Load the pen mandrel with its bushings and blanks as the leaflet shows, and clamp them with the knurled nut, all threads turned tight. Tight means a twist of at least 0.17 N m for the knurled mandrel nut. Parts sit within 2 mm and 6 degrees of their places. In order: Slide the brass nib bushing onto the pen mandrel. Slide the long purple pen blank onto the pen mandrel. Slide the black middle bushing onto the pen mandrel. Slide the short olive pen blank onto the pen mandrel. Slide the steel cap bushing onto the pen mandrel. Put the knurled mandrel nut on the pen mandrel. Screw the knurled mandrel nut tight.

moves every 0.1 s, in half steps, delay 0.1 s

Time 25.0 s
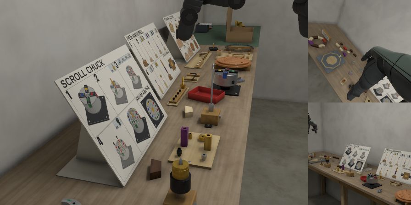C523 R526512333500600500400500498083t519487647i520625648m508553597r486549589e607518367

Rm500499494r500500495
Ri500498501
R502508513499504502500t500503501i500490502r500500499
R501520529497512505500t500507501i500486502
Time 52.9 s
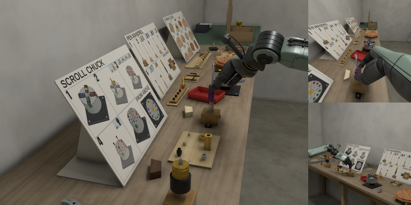C523 R549584486442578523537500593003t520541648i521573650m508554576r486552567e653547410

R500502500t502511497i501490497
R500504500t500502500i500498500
Rt500499500i500501500
hold
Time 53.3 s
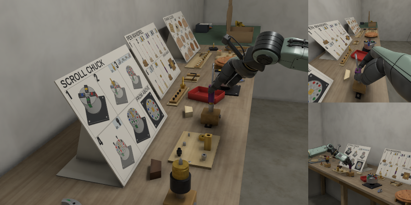C523 R549584486442578523537500593005t520540649i521574650m508554576r486552567e653547410

R500502500t500499500i500501500
Ri500501500
Rt500498500i500502500
Rt500498499
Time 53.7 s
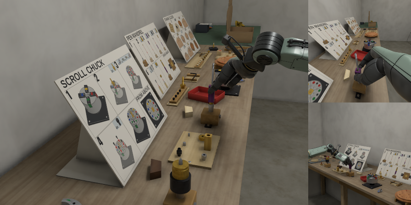C523 R549584486442578523537500593007t519538649i521576650m508554576r486552567e653547410

hold
Rt500497500m500499506r500498505
R504498498t500497500i499501500m500498509r500497508
R522496490t500496501i499502500m500499510r500497508
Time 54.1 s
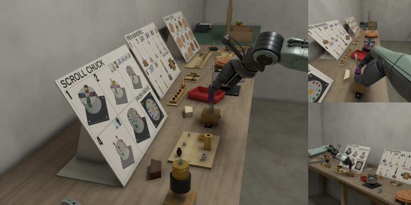C523 R549584486442578523537500593010t519536648i521577650m508553578r486551570e653547410

R540496477i499502500r500499506
R528498451498500499500m499500505r500499505
R503504427m499500503r500500503
R476512413499502497500r500500502
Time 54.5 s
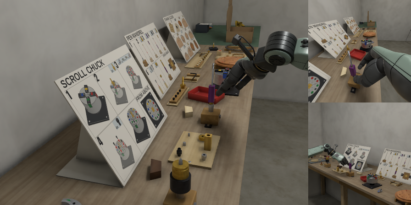C523 R555584478442578523537501593014t519532649i520580650m508552587r486548578e659548407

R455518409498502496500m500500502
R444520407498502496500
R445520406498500496500
R448516405498500496500
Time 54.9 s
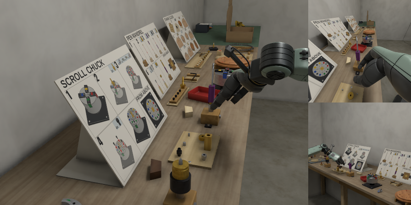C523 R545588458444580524539500592014t519532649i520580650m508552590r486549580e655547405

R450516406498500496500
R447518407498500496500
R446520408498500496500
R447526418496500495500
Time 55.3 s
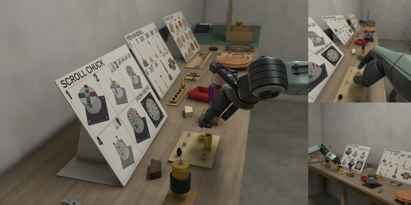C523 R534592437447581524540499592014t519532649i520580650m508552590r486549580e643545401

R449532434
R457534462497500498500
R472532488
R486518501498500499500
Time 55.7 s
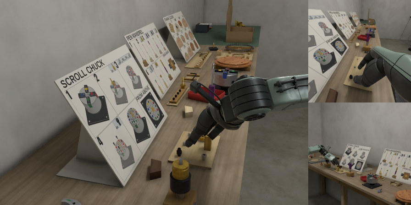C523 R524599425448582523541500591014t519532649i520580650m508552590r486549580e629540396

hold
hold
R502500501
R499504502
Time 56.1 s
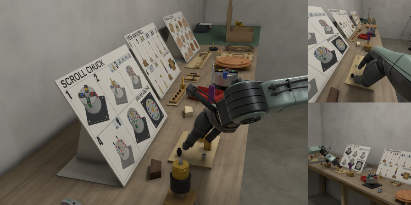C523 R523600426449583523540500591014t519532649i520580650m508552590r486549580e626538396

R491516504
R484526507
R481530507
R481532507
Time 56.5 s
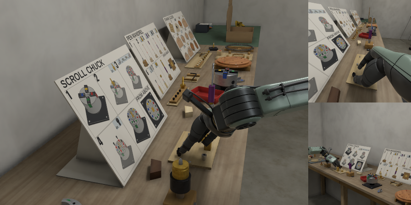C523 R521604427449583523541500591014t519532649i520580650m508552590r486549580e624537396

R482526506
R487520506
R493510503
hold
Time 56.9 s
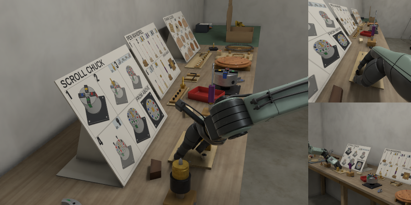C523 R517610428449583523540500591014t519532649i520580650m508552590r486549580e617533396

hold
Rt500503500i500498500
Rt500506500i500495500
Rt500506500
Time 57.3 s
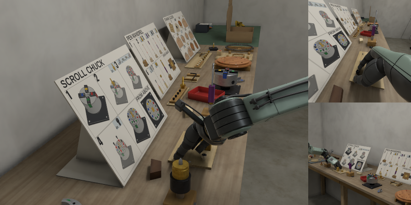C523 R517610428449583523540500591012t519534649i520579650m508552590r486549580e617533396

Rt500506500i501495500
Rt500506500i501495500
Rt500505500i501495500
Rt500501499i500495500
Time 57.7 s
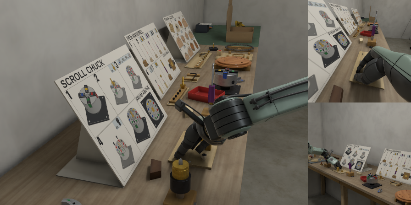C523 R517610428449583523540500591003t519541649i521573650m508552590r486549580e617533396

Rt500503499i500498499
Rt501507498i501495498m500500497r500500498
Rt501509498i501495498m500499496r500500496
hold
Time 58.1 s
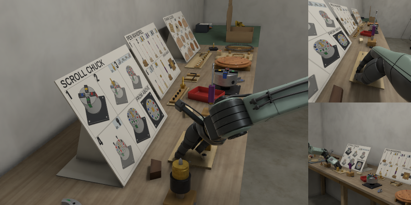C523 R517610428449583523540500591001t519541649i522571650m508552588r486549579e617533396

Rm500500496r500500496
Rt501507498i501494498m500500496r500500497
Rm500500496r500500497
Rm500500496r500501497
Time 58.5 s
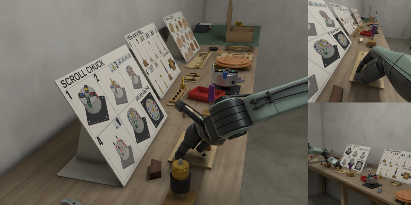C523 R517610428449583523540500591000t519542649i522571650m508552583r486549574e617533396

R500496500
R501476503m500501497r500501497
R502452504
R509436515500498500500
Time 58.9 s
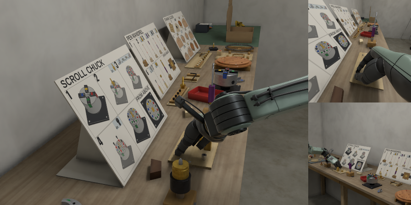C523 R517606428449583523540500591001t519542649i522571650m508552580r486550570e618534396

R516430528m500501498r500501499
R519424538500498500500
R522418544
R529416553502498501500
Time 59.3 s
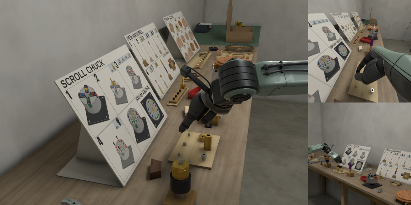C523 R521590435449583521539501592001t519542649i522571650m508554578r486551569e626539399

R533420560502496501500
R537426570
R540434576502498501500
R543440580503498499500
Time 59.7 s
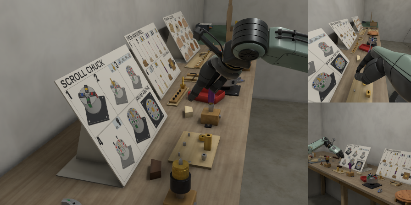C523 R529573448448583520536501593001t519542649i522571650m508554577r486551569e634542403

R544446581501498498500
R545450584502498501500
R548456586502498501500
R547466585502498501500
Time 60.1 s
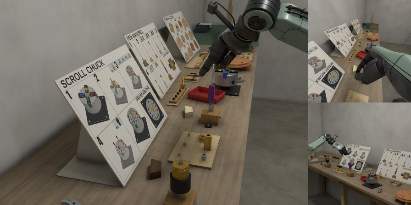C523 R538561467447583519534500594001t519542649i522571650m508554577r486551569e640544408

R545476584502498501500
R539488571
R530498551501498498500
R517504529
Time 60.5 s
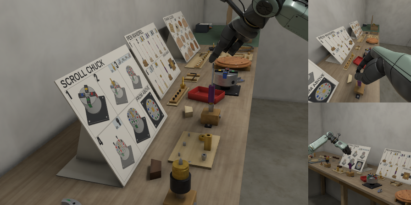C523 R548557483447583518532501595001t519542649i522571650m508554577r486551569e645545413

R507502511
R501500503502502501500
hold
hold
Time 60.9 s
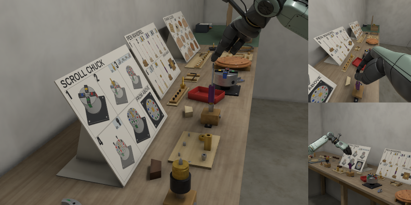C523 R549557486447583518532500595001t519542649i522571650m508554577r486551569e646545413

R498502499
R498504499
R498508499
R498510499t502507498
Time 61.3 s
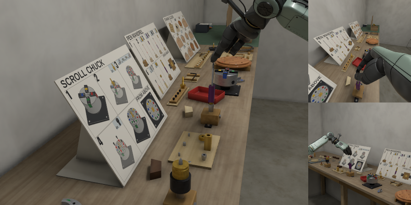C523 R549558486447583518532500595001t519542649i522571650m508554577r486551569e646545413

R500510500
R502510501
R503510499
hold
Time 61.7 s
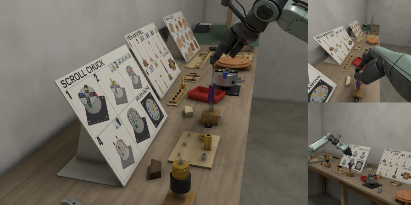C523 R549560486447583518532500595000t521544648i522570649m508554577r486551569e647545413

Rt499502500
Rt499501500
Rt499497502i499504502m500499512r500498511
Rt499500501i499502502
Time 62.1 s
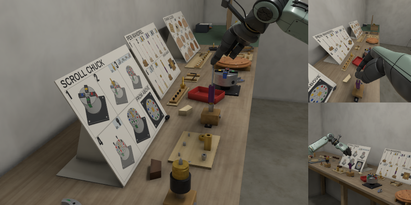C523 R549560486447583518532500595000t520548647i523566648m508554577r486551569e647545413

Rt499501501i499500502
Rt499504500i500496500
Rt500503500i501494500
R495494501500498500500t500494500i500502500
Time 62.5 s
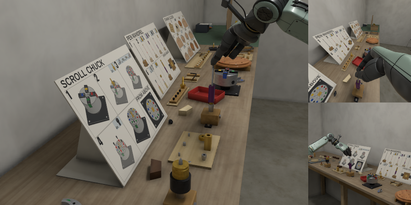C523 R549560486447583518532500595000t519549649i522567650m508553589r486549580e647545413

R483480501499496497500t500489500i499507500
R464474501499490495500t500487500i498512500
R443482501500480493500t500488500i498512500
R430502499499474490500t500489500i499511499
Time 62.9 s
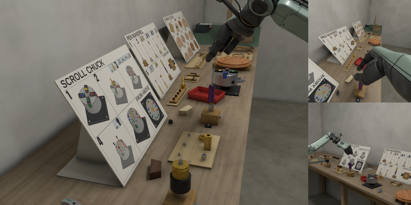C523 R543557486448584515526499596006t519538649i521574651m508553589r486549580e643544415

R424528498497474489500t500493500
R427550497498476492500
R436566498499478495500
R445576497500482496500
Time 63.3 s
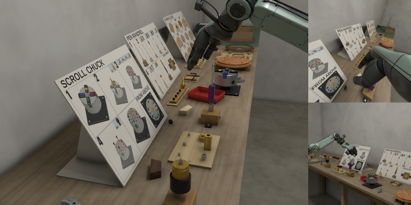C523 R527564485453588504508499600019t519530649i520583650m508553589r486549580e633540419

R453582500499486497500
R460588497499490497500
R466590498499492497500
R475590499500494500500
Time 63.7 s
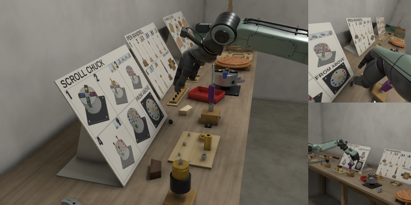C523 R517583485456590499498500600019t519529649i520583650m508553589r486549580e627537421

R484582500500496500500
R492572498
R494552499
R497534498
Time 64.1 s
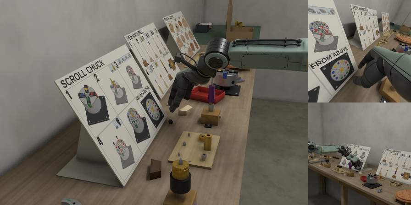C523 R514600485457590498495500600019t519529649i520583650m508553589r486549580e622534423

R498516499
hold
hold
R501514498500498500500
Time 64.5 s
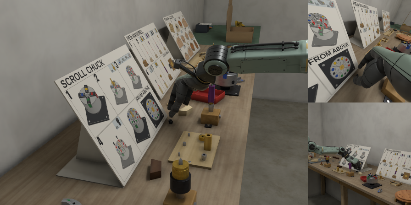C523 R513603485456590498495500600019t519529649i520583650m508553589r486549580e621533423

R501528498
R500534500
R498534499
R501528498
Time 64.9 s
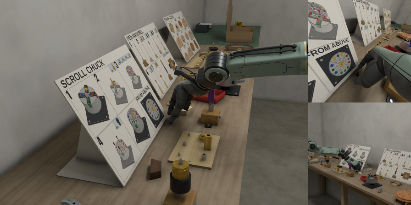C523 R513609484456590497494500600019t519529649i520583650m508553589r486549580e620533424

R501520498
R500510500
hold
hold
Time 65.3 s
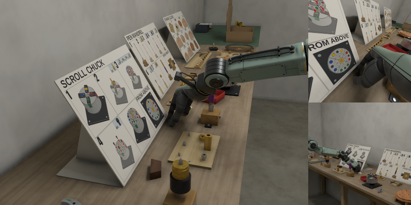C523 R513612484456590497494500600019t520529649i520583650m508553589r486549580e618531425

R500504500496500500500t500505500i500498500
R500502500494500499500t500506500i500497500
R499500502496500500500t500506500
Rt500505500i500497500
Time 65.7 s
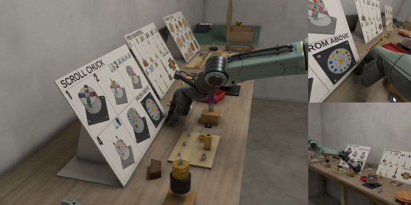C523 R513612484456590495494503600014t520534649i520581650m508553589r486549580e618531425

Rt500504500i500497500
Rt500504500i500496500
Rt499504500
Rt500502499i500499499
Rt500504498i500496499m500500497r500500497
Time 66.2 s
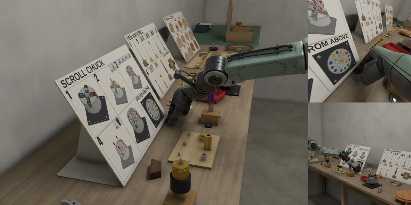C523 R513612484456590494494504600009t520538649i520579650m508553589r486549580e618531425

Rm500500496r500500496
Rt500504499
Rt500503500i500497500m500500496r500500497
Rr500501497
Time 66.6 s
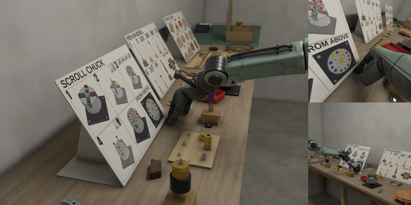C523 R513612484456590494494504600008t520538648i520578650m508553586r486549576e618531425

Rm500500497
hold
hold
R507496493500502500500
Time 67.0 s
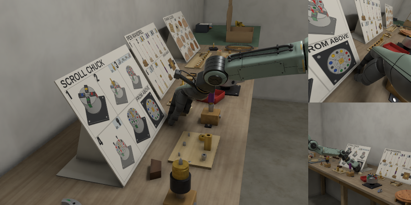C523 R513612484456590494494504600007t520539649i520578650m508553582r486550573e618531425

R517490484500506500500t500503499r500500499
R525492475500510500500t500505499i500496499
R526496469500512500500m500500499
R521504473500510500500i500497499r500500499
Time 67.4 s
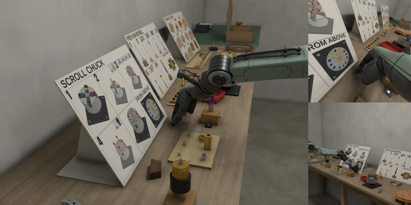C523 R517610481456590496500504600002t520543648i521575650m508553582r486550573e622534422

R514512485500508500500m500500499
R506510494t500496501i500503501m500500502r500499502
Rt500499501i500500501m499500509r500499508
Rt500501501i500499501
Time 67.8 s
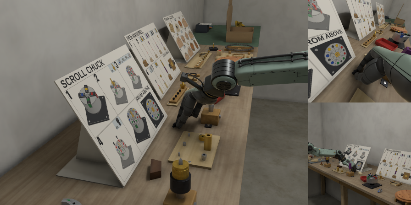C523 R520612478456590499505504600002t520543648i521575650m508553582r486549573e625536419

Rt500504500i500497500
Rt499504500i500495500r500500501
Rt499504500i500495500
Rt500504500
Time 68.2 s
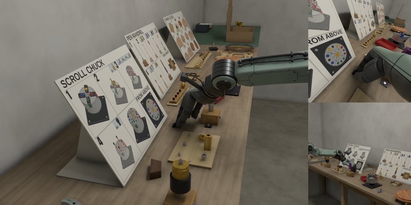C523 R520612478456590499504504600000t519546649i521571650m507553590r486549580e625536419

Rt500504500i500495500
Ri500495500
Ri501495500
Rt500502499
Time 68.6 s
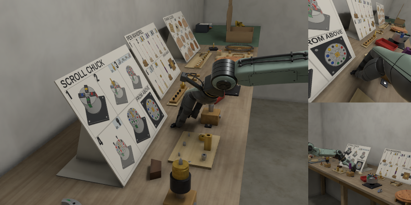C523 R520612478456590498504504600000t519549649i522566651m507553590r486549580e625536419

Rt500506498i501493498m501500497r500500498
Rm501499496r500500496
R501490498
R501478498m500500496r500500496
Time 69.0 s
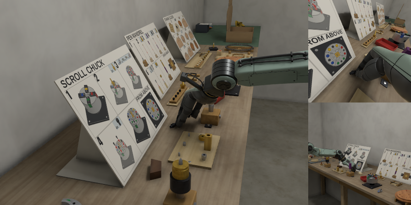C523 R520612478456590498504504600000t519551648i522563650m508552587r486549577e625536419

R503464499m500500496r500500497
R504454500m500500496r500500497
R504456500t502505499m500500497r500501497
R503466499m500501497
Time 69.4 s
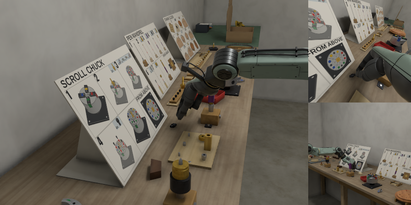C523 R521603477456590499504504600000t518550648i522565651m508552582r486549573e628538418

R500480500t502505499i501495498
R500492500t502504499i501496499m500501500
Rm500500501r500500501
Ri501496499m500500502
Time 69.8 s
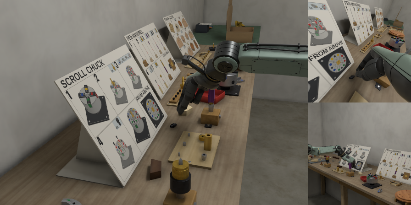C523 R521599477456590499504504600000t518551649i522565651m508553581r486550571e629539418

Rt501503499
Rt501502499i500497499r500500501
Rt501494501i499508502
Rt500476504i498522504m500499503r500500502
Rt498460503i497549500m500499505r500499504
Rt501448499i499551496m500500507r500499506
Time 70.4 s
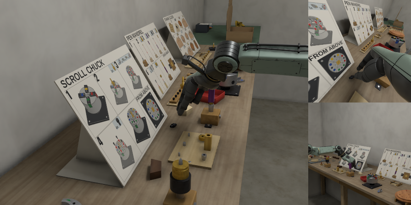C523 R521600477456590498504504600009t519537651i521580654m508552584r486550574e629539418

Rt502463497r500499505
Rt502474496i500517496
Rt500488497
hold
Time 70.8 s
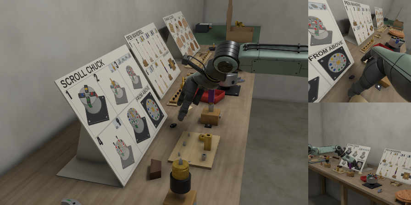C523 R521600477456590498504504600078t520491649i520624649m508553589r486548579e629539418

hold
R500500500501498498500t500506501i500493502
Rt500510501i500489502
R497502501502496497500t500512501i500487501
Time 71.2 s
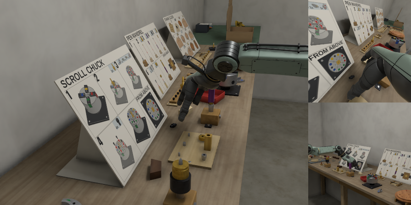C523 R521600477457590498504503600078t519490648i520622649m508553589r486548579e629538418

R497502501502494497500t500511500i500489500
R497502501503492495500t500510500i500490500
R497504501504490493500t500511500i500490499
R496504500504488493500t500510497i500489493
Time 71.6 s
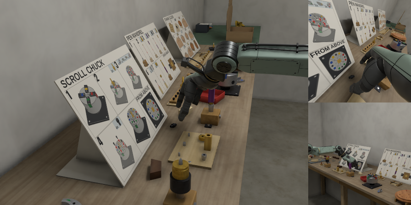C523 R520600478460592498499501600056t519504649i520606650m508553589r486548579e628538418

R496504500505486491500t500511491i500489487
R496504500506484490500t502511484i502490483
R493504500506484490500t502509483i502491487
R493506500506484490500t502507488i502491493
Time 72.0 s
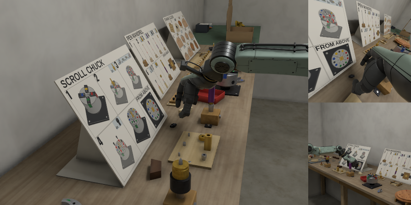C523 R520601478467594498487497599033t521520637i521591634m508553589r486548579e627537419

R494506499506482490500t501508495i502491498
R494506499507482488500t501509499i501495500
R495506501506482487500t500509500i500495500
R493506500506480487500i500496500
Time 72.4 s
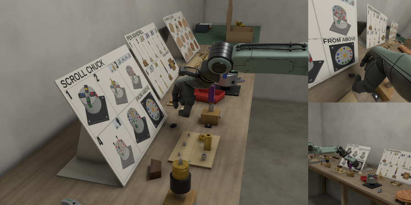C523 R519603478476597499474494596019t522529629i523582631m508553589r486548579e624536420

R493506500507480488500t500501500
R494506499507482488500t500500499
R494506499507482488500t500501500
R494506499507482488500t500499499i500498499
